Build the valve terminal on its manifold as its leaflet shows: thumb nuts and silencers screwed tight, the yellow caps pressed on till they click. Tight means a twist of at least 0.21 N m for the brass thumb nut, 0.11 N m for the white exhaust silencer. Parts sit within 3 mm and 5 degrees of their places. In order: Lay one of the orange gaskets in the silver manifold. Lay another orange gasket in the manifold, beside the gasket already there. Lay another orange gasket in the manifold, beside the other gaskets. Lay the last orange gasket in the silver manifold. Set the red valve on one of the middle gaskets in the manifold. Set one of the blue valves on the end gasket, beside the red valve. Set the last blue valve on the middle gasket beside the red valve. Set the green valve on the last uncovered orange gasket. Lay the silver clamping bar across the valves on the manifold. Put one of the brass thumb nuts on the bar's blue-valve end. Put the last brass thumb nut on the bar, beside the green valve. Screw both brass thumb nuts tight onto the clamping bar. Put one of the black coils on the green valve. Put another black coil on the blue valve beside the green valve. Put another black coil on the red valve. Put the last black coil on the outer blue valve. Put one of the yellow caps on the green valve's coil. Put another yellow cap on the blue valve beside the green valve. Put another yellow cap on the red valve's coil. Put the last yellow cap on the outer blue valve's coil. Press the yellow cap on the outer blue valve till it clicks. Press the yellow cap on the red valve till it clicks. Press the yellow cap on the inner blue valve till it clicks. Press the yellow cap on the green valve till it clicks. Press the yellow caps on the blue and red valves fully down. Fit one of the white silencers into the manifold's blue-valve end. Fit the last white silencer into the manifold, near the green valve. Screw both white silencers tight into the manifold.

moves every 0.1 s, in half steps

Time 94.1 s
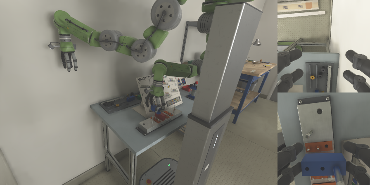C523 R531610435495600497441500580062t518461647i518539646m482541647r482458647e605548469 L401553453500600500436500576068t519542647i518458646m482458647r482541646e471511428

R506554471497480503500m500484498
R506522490497492500500r500518498
R504504498
R503500500r500519497
Rm500483497
Rr500519497
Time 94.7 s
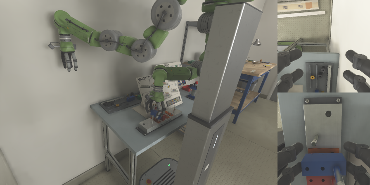C523 R532615433495600495436500577062t518461647i518539646m482541647r482459647e604550469 L401553453500600500436500576068t519542647i518458646m482458647r482541646e471511428

R503502500m500482497
R503510500r500520497
R501512498
R501510498m500481497
R503506500r500521497
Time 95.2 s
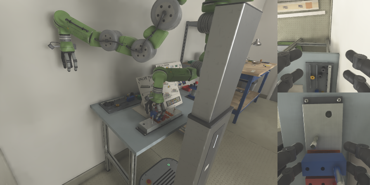C523 R532617433495600496436500577062t518461647i518539646m482541646r482459647e604551469 L401553453500600500436500576068t519542647i518458646m482458647r482541646e471511428

R503506500
R503504500m500480497r500521496
hold
Rr500522496
Rm500479497
hold
Rr500522496
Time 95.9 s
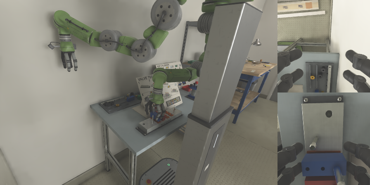C523 R532618433495600495436500577062t518461647i518539646m482541647r482459646e604551469 L401553453500600500436500576068t519542647i518458646m482458647r482541646e471511428

R503502500m500478497r500523496
R503510500
R503518500m500477496
R503512500
Rr500524496
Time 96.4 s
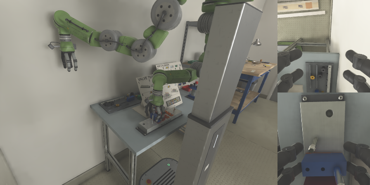C523 R532621433495600495436500577062t518461647i518539646m482541646r482459646e604552469 L401553453500600500436500576068t519542647i518458646m482458647r482541646e471511428

Rm500476496
hold
Rt500497500i500504501m500479497r500521497
Rt500491499i500509500m500485498r500515498
Rt500491500i500509500m500487499r500513499
Rm500488499r500511499
Rm500490499r500510499
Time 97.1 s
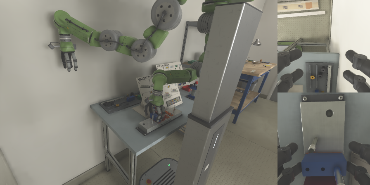C523 R532621433495600496436500577081t518451647i518548647m482542647r482458647e604552469 L401553453500600500436500576068t519542647i518458646m482458647r482541646e471511428

Ri500502500m500491500r500509500
Ri500501500m500492500r500507500
Rm500494500r500506500
Rm500495500r500505500
Rm500496500r500503500
Rm500497500r500502500
Rm500499500r500501500
Rm500499500r500499500
Rm500501500r500499500
R503498500m500502500r500498500
Rm500503500r500497500
Rm500504500r500495500
Rm500504500
Rt500497500i500503500m500506500r500494500
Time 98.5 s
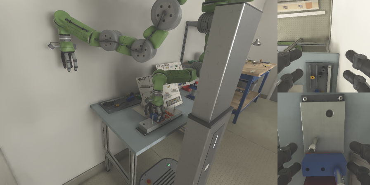C523 R532621433495600495436500577081t518451647i518549647m482547647r482453647e604552469 L401553453500600500436500576068t519542647i518458646m482458647r482541646e471511428

Rm500505500
Ri500503500
hold
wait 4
R498470506500504500500t500503500i500498500m500499500r500501500
R493436518500510500500t500508500i500492500m500492500r500508500
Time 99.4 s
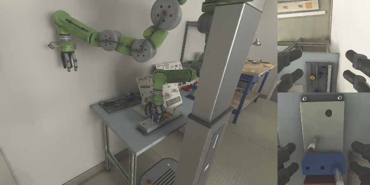C523 R531618433495600495437500578087t518449647i518552647m482551647r482449647e604551469 L401553453500600500436500576068t519542647i518458646m482458647r482541646e471511428

R483412536502518501500t500502500i500498500m500499500r500501500
R473398553504528501500t500504500i500494500m500495500r500505500
R467390561512532510500t500497500i500502500m500502500r500498500
R469388562521534518500
R467388564521536518500
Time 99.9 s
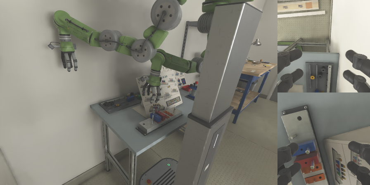C523 R524594446488599503455493589078t518453647i518547647m482547647r482453647e604544469 L401553453500600500436500576068t519542647i518458646m482458647r482541646e471511428

R466390565517534517500
R464396571513534516500e468472494
R460402579511536515500e458480494
R452414588507538514500e447482498
R446432598501538511500
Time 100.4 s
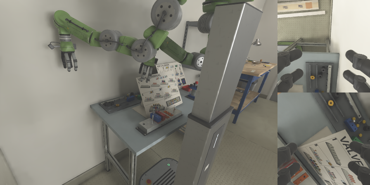C523 R512564469477595521493477597082t518451647i518549647m482549647r482451647e595537468 L401553453500600500436500576068t519542647i518458646m482458647r482541646e471511428

R441458607496536507500
R440488612492536504500
R443528609487538500500
R451562599483538496500
R462588586481538495500
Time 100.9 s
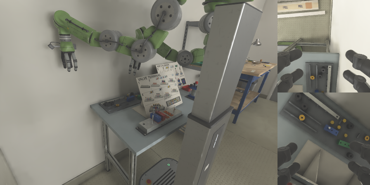C523 R496566497485597518528487595082t518451647i518549647m482549647r482451647e576535475 L401553453500600500436500576068t519542647i518458646m482458647r482541646e471511428

R471606572481538495500
R478616560478536489500
R482622553476534485500
R484622547484534492500
R488616542494532498500
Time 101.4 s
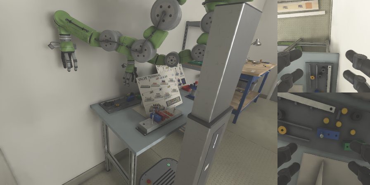C523 R489598514500600501558499582082t518451647i518549647m482549647r482451647e562540487 L401553453500600500436500576068t519542647i518458646m482458647r482541646e471511428

R492598535499526502500
R495574525500520503500
R500540513500512503500
R502512504
hold
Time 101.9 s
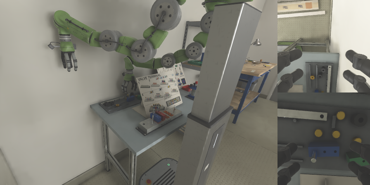C523 R487614520501600500570500572082t518451647i518549647m482549647r482451647e558542490 L401553453500600500436500576068t519542647i518458646m482458647r482541646e471511428

hold
R503524500
R503548500
R503554500
R503550500500502503500
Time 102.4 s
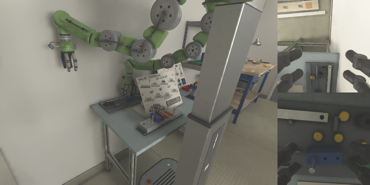C523 R487623520501600500570500572082t518451647i518549647m482549647r482451647e557543491 L401553453500600500436500576068t519542647i518458646m482458647r482541646e471511428

R504538498
R506526500
R503512500
R504502498
hold
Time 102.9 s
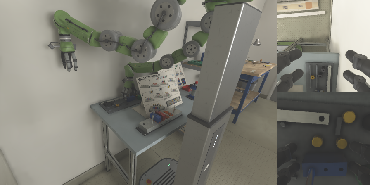C523 R487629520500600500570500571082t518451647i518549647m482549647r482451647e556544491 L401553453500600500436500576068t519542647i518458646m482458647r482541646e471511428

hold
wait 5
Rt500506500i500495500m500495500r500505500
Rm500491500r500509500
Ri500495500m500496500r500504500
Ri500495500m500495500r500505500
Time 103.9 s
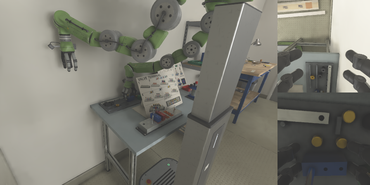C523 R487629519499600500570500571072t518456647i518545647m482544647r482457647e556544491 L401553453500600500436500576068t519542647i518458646m482458647r482541646e471511428

Rt500502500i500495500m500501500r500504500
Rt500499500i500499500m500500499r500501500
Rt500504499i500494499m500493499r500507499
Rt500510499i500486498m500484498r500515498
Rt500516497i500478496m500475496r500524495
